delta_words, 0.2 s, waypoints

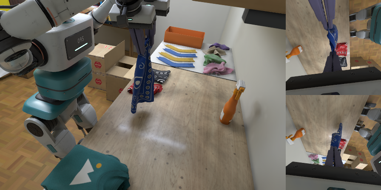R 15 254 635, 24 88 42, -94 10 33, 3. L 53 261 742, 11 98 14, -94 5 33, 2. Base. Camera 1466, 5 58 81, 100 -9 0

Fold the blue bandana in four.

R down 1 tipaway 0 close 2 L down 1 tipaway 0 close 1 B500500500
